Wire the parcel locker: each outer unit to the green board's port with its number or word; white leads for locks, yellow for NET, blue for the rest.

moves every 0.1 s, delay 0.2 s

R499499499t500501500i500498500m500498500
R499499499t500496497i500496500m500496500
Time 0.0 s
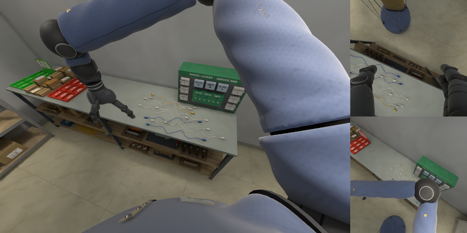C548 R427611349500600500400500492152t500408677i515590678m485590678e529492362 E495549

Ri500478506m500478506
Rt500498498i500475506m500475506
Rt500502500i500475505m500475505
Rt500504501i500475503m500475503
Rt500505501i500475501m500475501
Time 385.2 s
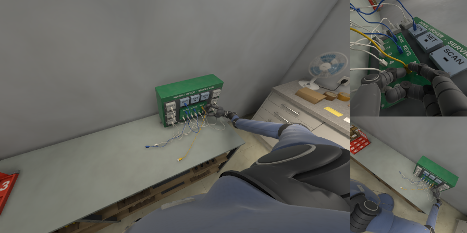C547 R574687452405490530523413544000t500483672i515507675m485475619e651619331 E476547

R493497507
R493497506
hold
hold
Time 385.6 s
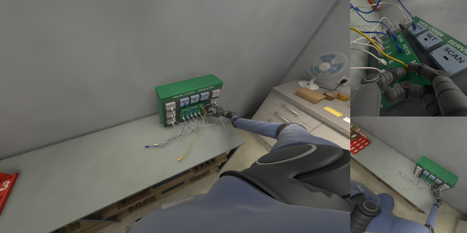C546 R573687454405490529523414545000t500483672i515507674m485475619e649620333 E476547

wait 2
R496497502
R497497501
R498498499
R499498498
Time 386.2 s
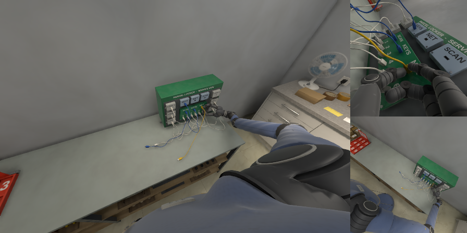C546 R573687454405490529523414545000t500483672i515507674m485475619e649620332 E476547

R499498498
hold
hold
Rt500487500i500506502
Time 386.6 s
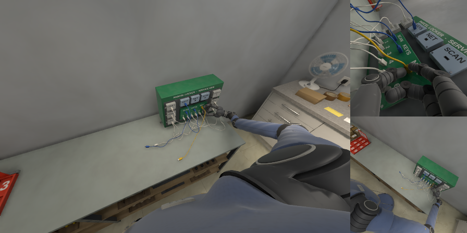C547 R573687453405490530524414545000t500483672i515508674m485475619e650620331 E476547

Rt500486499i500510505
Rt500487498i500513506
Rt500488498i500510505
Rt500498499i500499501
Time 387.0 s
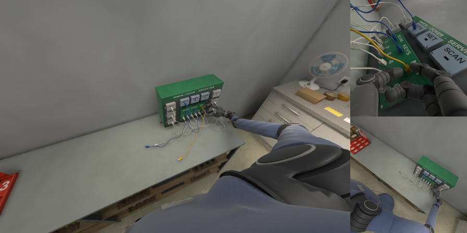C547 R573687453405490530524414545002t500471671i515516679m485475619e650620331 E476547

Rt500502500i500494499
Rt500505500i500493498
Ri500496498
hold
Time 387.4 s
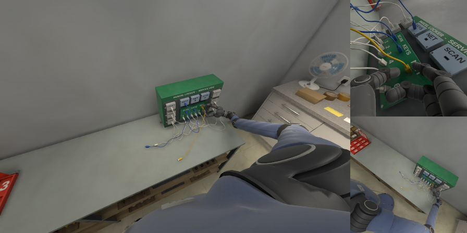C547 R573687453405489530524414545003t500469670i515516680m485475619e650620331 E476547

Rt500501500
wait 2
R504498494
R509498488
R516497479
